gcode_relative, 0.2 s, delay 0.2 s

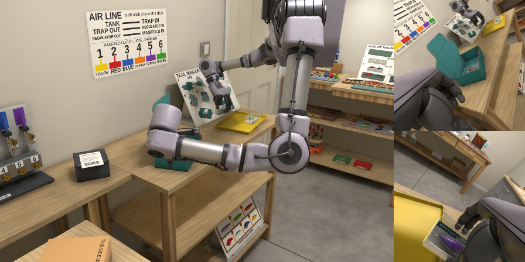R 261 -463 113, -1 -1 -100, -67 74 0, 50, tips 15 13 124, 23 79 125, 5 79 125, -12 42 56, -28 39 51. L 391 209 163, 4 -14 -99, -29 95 -14, 31, tips 15 -23 125, 23 -70 126, 5 -70 125, -11 -40 66, -27 -38 59. Base. Camera 186 1119 638, 12 -92 -38, -99 -13 0

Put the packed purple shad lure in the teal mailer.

T1 G91 G1 X18.1 Y30.7 Z1.8 A-0.3 B-0.2 C-11.7 S35.7
